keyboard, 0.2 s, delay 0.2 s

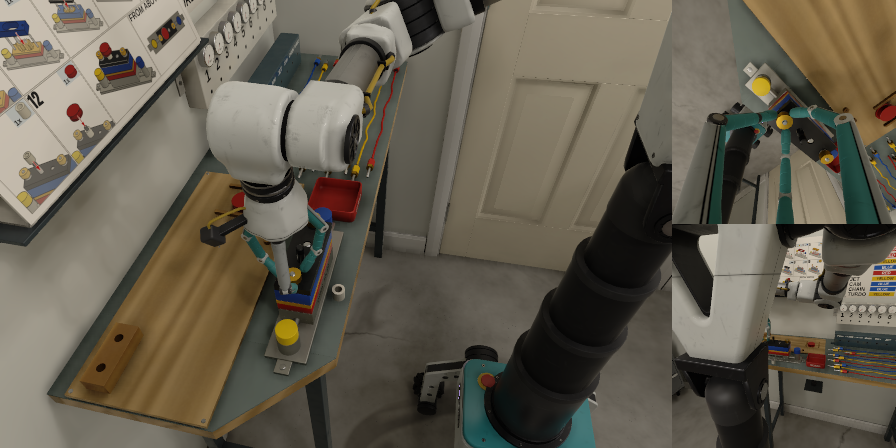R -80 553 431, 3 99 13, -7 -13 99, 26, tips 0 -18 198, 18 7 199, -17 13 200. Base. Camera 663, -2 72 69, 100 3 0

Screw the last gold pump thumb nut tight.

> d6 r6 q10 z2 index 1 2 0 middle -1 0 0
